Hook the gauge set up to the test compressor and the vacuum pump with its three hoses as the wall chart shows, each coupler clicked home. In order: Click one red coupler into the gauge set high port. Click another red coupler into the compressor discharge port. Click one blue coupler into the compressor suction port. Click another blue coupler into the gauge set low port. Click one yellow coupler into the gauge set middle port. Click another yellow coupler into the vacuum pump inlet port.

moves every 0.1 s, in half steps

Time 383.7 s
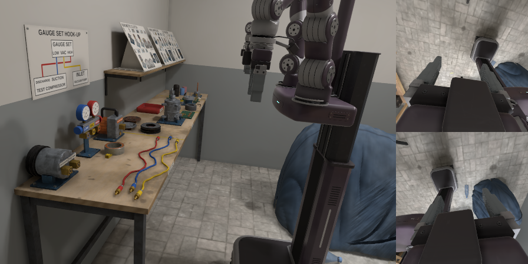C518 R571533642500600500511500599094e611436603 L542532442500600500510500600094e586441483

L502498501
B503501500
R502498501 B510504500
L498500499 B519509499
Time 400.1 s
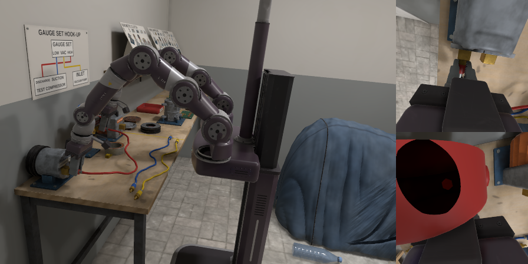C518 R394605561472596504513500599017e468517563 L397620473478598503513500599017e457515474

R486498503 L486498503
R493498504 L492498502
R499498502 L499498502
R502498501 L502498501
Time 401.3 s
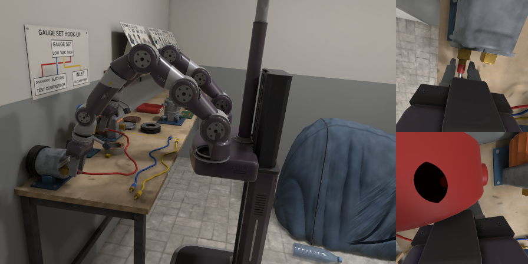C518 R394605561470595504513500599031e470514563 L397620473477597503513500599031e458513474

R512470499 L514468499
R531454498500510500500 L530456495500490500500
R553450497500524500500 L552452493500476500500
R565458502500532500500 L558460494500468500500
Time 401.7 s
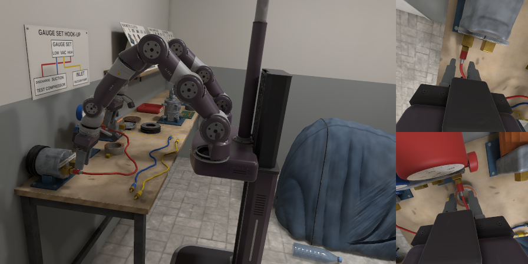C518 R402596561470595507524500597031e477507563 L405611472476597500502500600031e466506474

R566474514500536500500 L552472495500464498500
R563488527500538500503 L543484497500462498503
R560500541500538498500 L537492499500462498500
R560506549500538498500 L535494501500462498500
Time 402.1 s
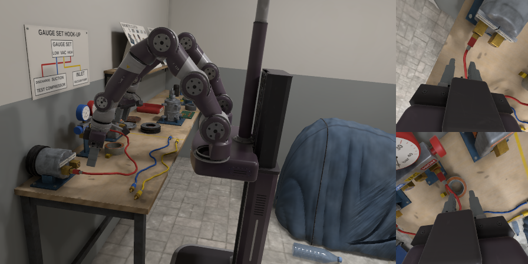C518 R415595567473595515550501587034e485500564 L414608472478597494474500596034e472500475

R561510555501540498500 L535494501500462500500
R560512557502538500500 L533494502500462500500
R560512557500538500500 L532498502500462500500
R559512555500538500500 L530498503500462500500
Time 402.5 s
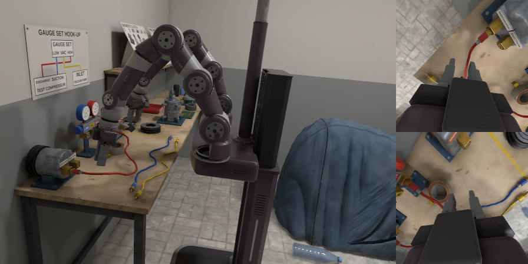C518 R428598579478595522572501569034e491497567 L421608472480597487447500585034e476498477

R560512557501538498500 L530498503502462500500
R560510557501538498500 L530498503502462500500
R561510555502538500500 L532500502500462498500
R561512555502540500500 L532500504500462498500
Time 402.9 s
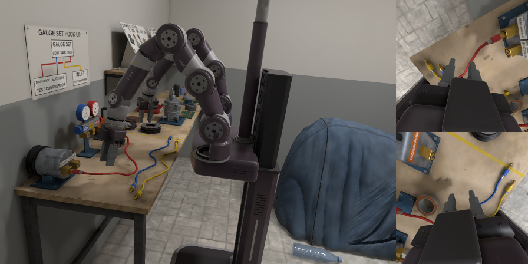C518 R441600591485595527589500546034e495496571 L427608473485597483425500566034e478497479

R561512555500538500500 L532500504500462500500
R559512553500538500500 L532500502500464500500
R561512555501538498500 L534502504502464500500
R559512555501538498500 L534504504502464500500
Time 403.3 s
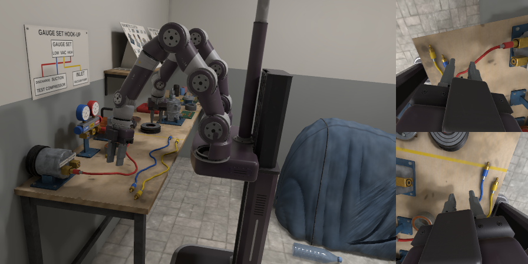C518 R453603603494595530598500520034e498495575 L434608474490597480410500543034e480496480

R561518555502538500500e501502527 L536506505500462500500
R561530555502538500500e493508531 L543514506500462500500
R561546555502536500500e485518537 L551524508500464500500
R555550546502530500500e481524538 L553530507502468500500e494506510
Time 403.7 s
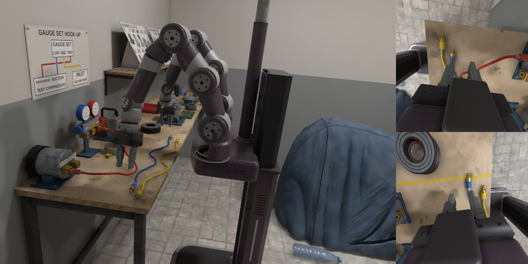C518 R466612615502595531600500493034e497497582 L443613475496597477401500517034e481497482

R541542533500522500500 L547530507502476500500e490506509
R526526520500512500500 L536522503502486500500e491506506
R512510507 L516510500500494500500e497504503
R504500501502502500500 L506500499e498502500
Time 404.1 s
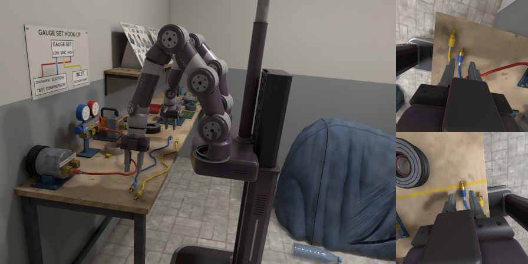C518 R470617619504595530599500485034e495500587 L449616476498597478400500507034e479498483

Le500502500
hold
R502504500500500500496 L502506500500500500496
R502518501 L501520498
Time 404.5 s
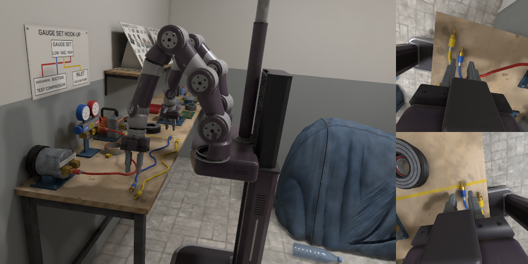C518 R470617619505595530599500484030e494501587 L449617476498597478400500507030e479498484

R503534503500502500500 L503538495498500499500
R504550501502504500500 L504554493498498499500
R504550499 L504556493498498500500
R504540499 L503546497
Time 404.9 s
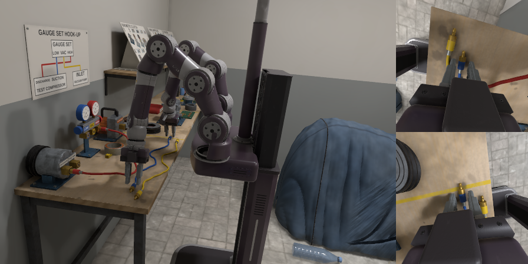C518 R470628619506595531598499482030e489508589 L449629475500597476400501506030e471506485

R504528499 L504530499
R502516500 L504518499
R502506500 L502508500
hold
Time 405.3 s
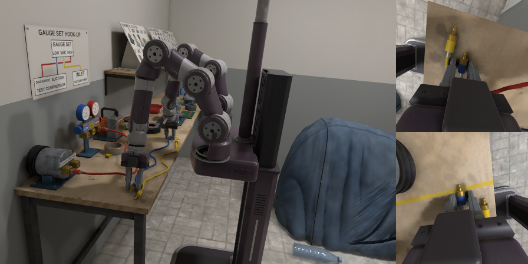C518 R471631620506595531598500482030e488512590 L450633475499597476400501506030e468510486

R501500498
Re493500504
R502498500500500500470 L501500498500500500470
hold
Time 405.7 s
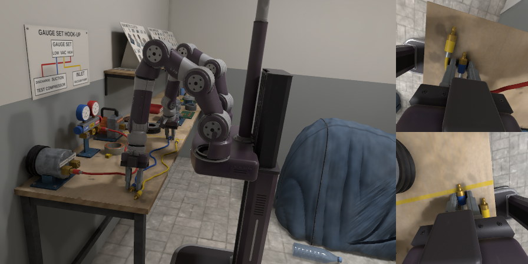C518 R471631619506595531598500483017e487512591 L450633475499597476400501506018e467510486

L502500500
hold
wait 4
L501498498
hold
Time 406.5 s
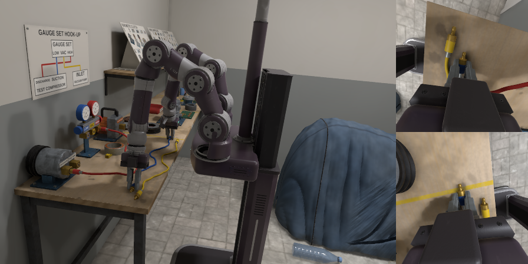C518 R471631619506595531598500483017e487512591 L449633475499597476400501506017e467510486

hold
hold
R500480500500498500500 L502480500500506500500
R500456498500492500500 L502460500500512500500
R499432494500484500500 L496446501500520502500
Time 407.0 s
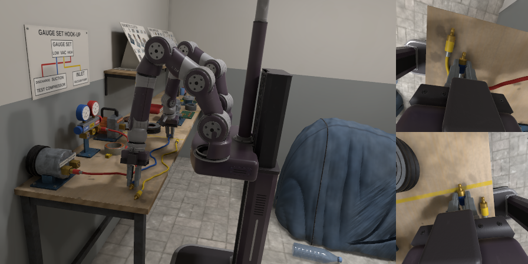C518 R470629620505595531599500484017e489508590 L449630475498597476400500509017e470506485

R491416488500480500500 L490442502500528500500
R478426469500474500500 L484454504500532500500
R462446448500466498500 L477472506500534500500
R449466430500464498500 L473482507500536500500
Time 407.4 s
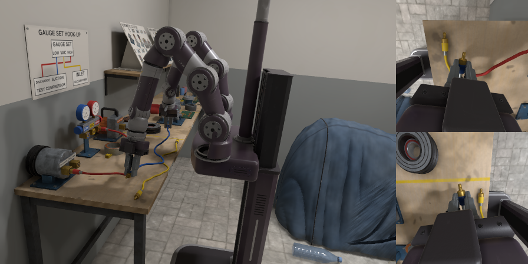C518 R465612613499595532600500505017e496497582 L446619476492597477406500533017e477499484

R447482423498464500500 L475486508500534500500
R445488419498464500500 L475490508500534500500
R444486417498462500500 L476492510500536500500
R446488419496462501500 L474494511502534500500
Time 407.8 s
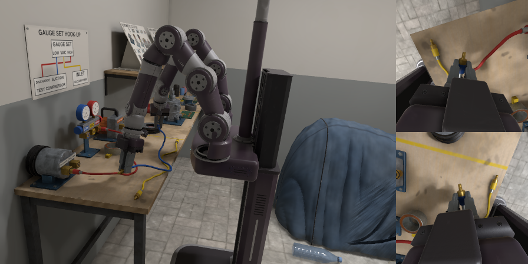C518 R453608596491595531595499531017e495496573 L440617478487597480418501557017e477498484

R446488417496462501500 L474494511502534500500
R444488417498464500500 L476494510500536502500
R446488417498464500500 L476494510500536502500
R446488417498462500500 L476494510500534500500
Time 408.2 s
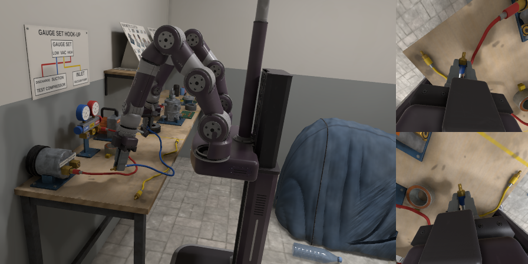C518 R442606579483595527583499555017e492496566 L434616480482597485436500577017e476498483

R444488415498462500500 L476494510500534500500
R444488417498462500500 L474496511500534500500
R446488417498462500500 L474496511502536500500
R446488417498464500500 L474494511502536500500
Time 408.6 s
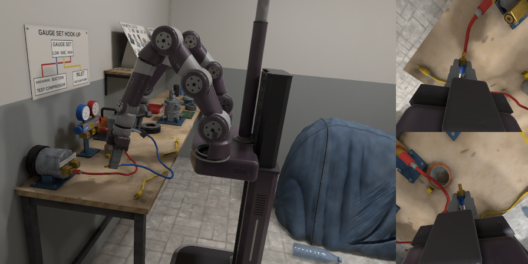C518 R431604563477595522567499574017e489499559 L429616482479597489455500589017e474499483

R446488417498464500500 L476496510500534502500
R445488415498462500500 L474496513500534502500
R446488417498462500500 L472498513500536500500
R443492422498462500500 L470500512500536500500
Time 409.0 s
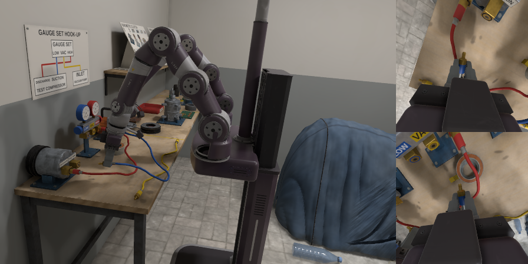C518 R419601545473595515545499589017e484503552 L423615484477597496480500598017e472500482

R441498430499464502500 L466504513500536500500
R443510453499470502500 L462512512500532500500
R445518477498476500500 L457518511500526500500
R453522493498482500500 L461518510500518502500
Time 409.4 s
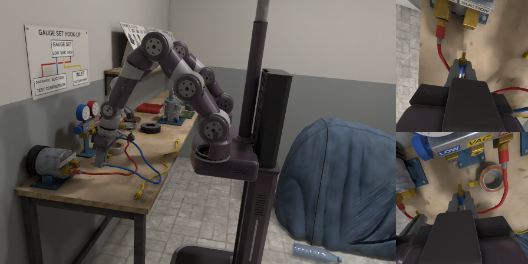C518 R406602533471595508522499598017e476511548 L414617486477597502505500600017e466505482

R463522501499486502500 L467518508500514502500
R480512503 L483510504
hold
R502498501
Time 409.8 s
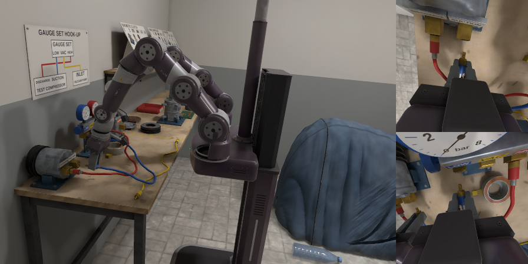C518 R399606532469595504514500599017e472515548 L408621488477597504513499599017e463508482

hold
hold
hold
L500498502
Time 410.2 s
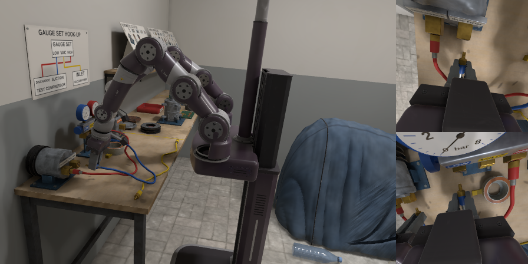C518 R399606533469595505514500599017e472515548 L408621488477597504513499599017e463508482

hold
hold
R492494508500498498500 L489494499
R481492513 L478492493498500499500
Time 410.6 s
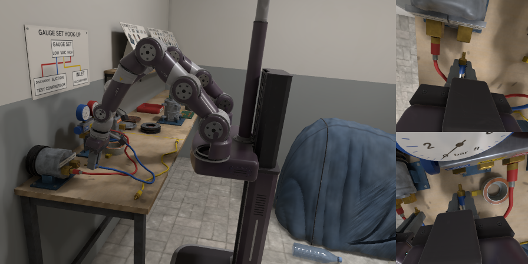C518 R399606533470595504514500599017e472515548 L407620487477597504513499599017e462509481

R476496512 L476496494
R480498509 L479496497
R485498506 L482496501
R486496503 L484496504
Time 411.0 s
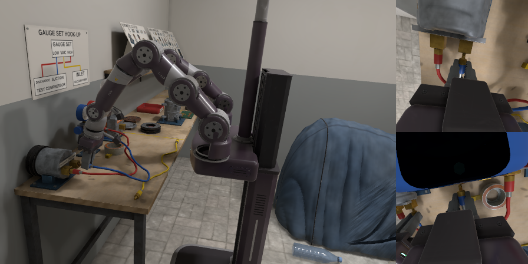C518 R393605535470595504513500599017e469518549 L402620487478597503513500599017e460511481

R484496502 L484496504
R484498502 L485498506
R486498503 L487498505
L491498504
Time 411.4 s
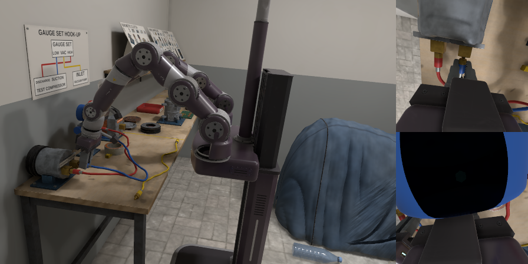C518 R392605535471596504513500599017e467520550 L400620487478598502513500599017e459512481

R494498501
hold
L493498504
R488498503 L489498505
R482498502 L483498506
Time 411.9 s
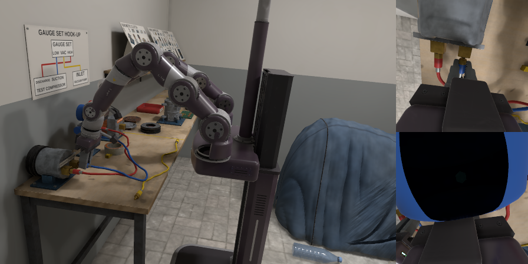C518 R391605535472596504513500599017e467521550 L400620487479598502513500599017e458513481

R476498504 L477498506
R474500504 L473498507
R474500504
hold
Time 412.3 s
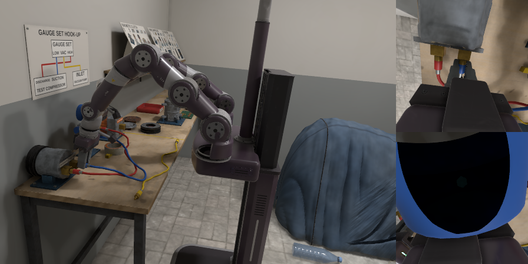C518 R390605535472596504513499599017e466523550 L399620487479598502513500599017e457514482

R488498501 L489498505
R492498502 L495498503
R498498500 L501498504
R504498501 L505498503
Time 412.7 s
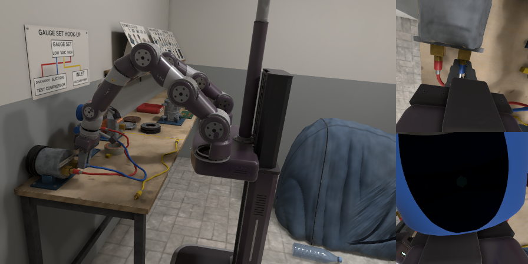C518 R390605535471596504513500599017e466521550 L399620487478597502513500599017e458513481

hold
R504498501
hold
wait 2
R504498501500500500514 L505498503500502500514
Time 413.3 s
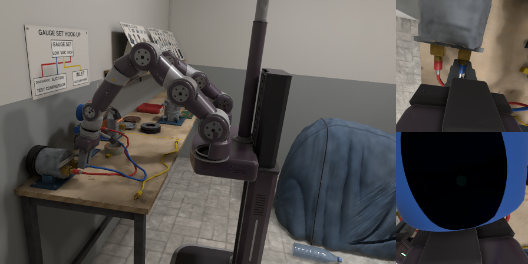C518 R390605535470595504513500599017e467520550 L399620487477597502513500599017e459512481

hold
hold
hold
R502496501 L502494501
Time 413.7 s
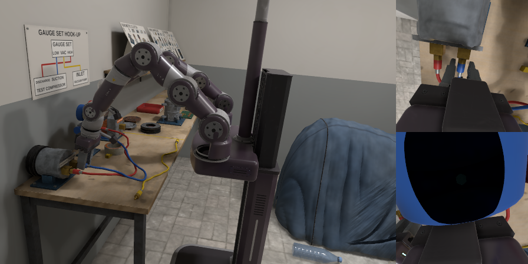C518 R391605535470595504513500599031e467520550 L399620487477597503513500599031e459512481

R508480500 L508480500
R520462499500502500500 L518464498500496500500
R540452496500514500500 L540454494500486502500
R562452499500528500500 L558452492500474502500
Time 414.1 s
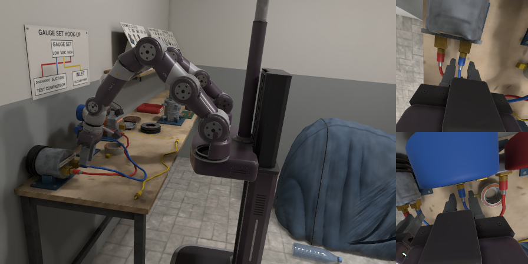C518 R395599535470595505518500598031e472515550 L403614486477597502509500600031e464507481

R571464511500534498500 L559464489500468500500
R573478527500536498503 L552478487500466500503
R571494544500538498500 L546488486500464500500
R572504558500538498500 L542492485500464500500
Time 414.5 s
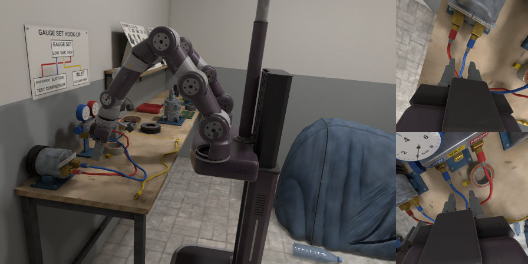C518 R410594540473595512543501590034e482504551 L414608483476597496483500599034e473499481

R575510568501538496500 L539492484498464500500
R578510571501538496500 L539494484498464500500
R578512573500536498500 L539498484498464500500
R576512572500536498500 L539498484498464500500
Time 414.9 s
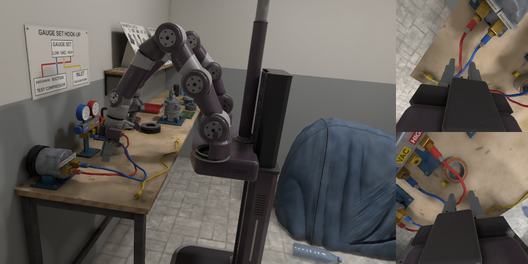C518 R426597555478596519566500575034e490498557 L423607480477597489458500591034e478496481

R576512572500538498500 L537498482500464502500
R576512574500538498500 L537500482500464502500
R578512571501538498500 L537498482498466500500
R578512571501538498500 L537498484498466500500
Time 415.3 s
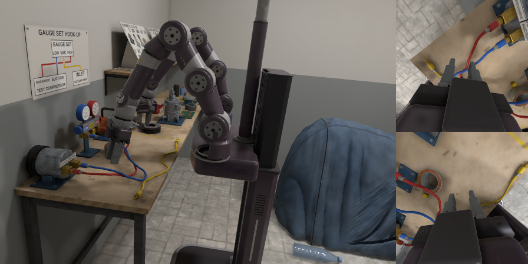C518 R442600570484596523584501555034e497494563 L430607476480596483435500576034e481495481

R578512571500538498500 L537498484498464500500
R578512571500538498500 L537498482498464500500
R576512572500538498500 L541500481498464500500
R575512570500538498500 L541502481498464500500
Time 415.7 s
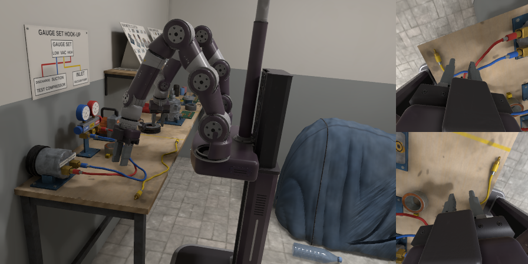C518 R458603585492597525596501529034e503492569 L438607472484596477417500556034e484493481

R577516567501538498500 L543506481498464500500
R577524567501538498500 L547510480500466500500
R572538564500534500500 L554522478500466500500e505506497
R564548558500532500500 L556530476498468500500
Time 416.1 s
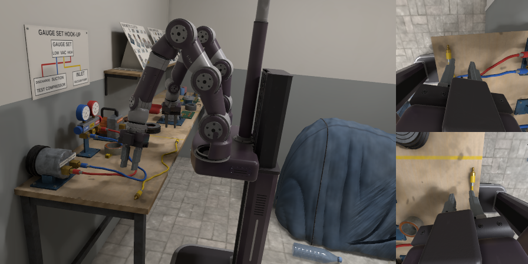C518 R472607598499597525600500506034e506493576 L447609469490596474407500536034e486494480

R550546541501526498500 L550532479498476500500
R534534527502516500500 L537526484500484500500
R518518514502508500500 L520514491500490498500
L507504496
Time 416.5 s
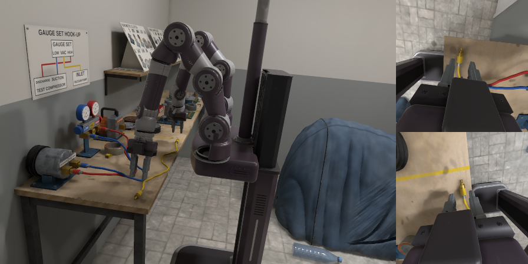C518 R481616606503597525599500490034e504497581 L456616465495596471402500519034e484496479

L502500500500500500500
hold
hold
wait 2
L501500498
